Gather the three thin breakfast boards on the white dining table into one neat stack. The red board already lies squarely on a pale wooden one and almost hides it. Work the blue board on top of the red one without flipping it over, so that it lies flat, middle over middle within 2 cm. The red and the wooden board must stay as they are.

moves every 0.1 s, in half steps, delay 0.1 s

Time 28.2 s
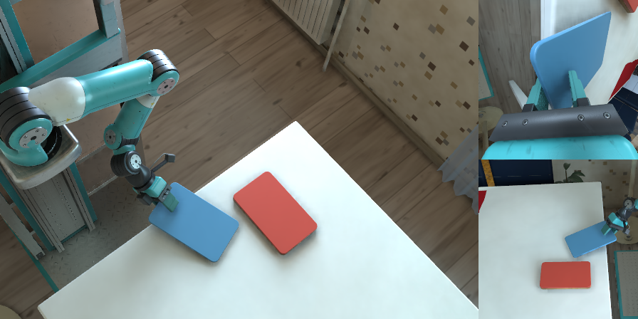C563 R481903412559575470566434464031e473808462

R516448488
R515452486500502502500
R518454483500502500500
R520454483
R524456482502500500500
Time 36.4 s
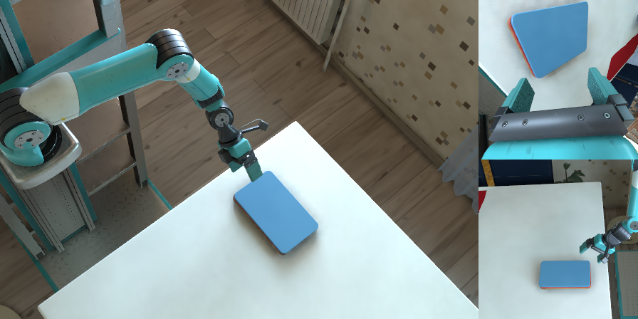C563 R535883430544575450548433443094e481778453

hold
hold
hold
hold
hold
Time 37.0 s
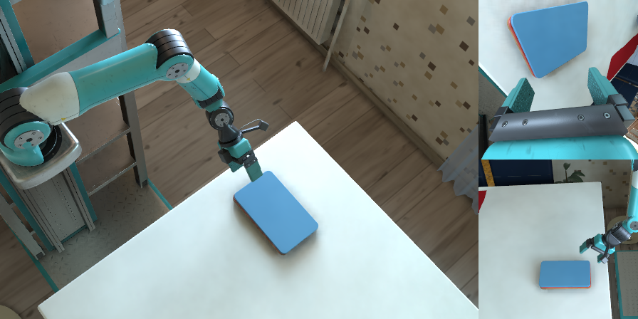C563 R535883430544575450548433443094e481778452

done
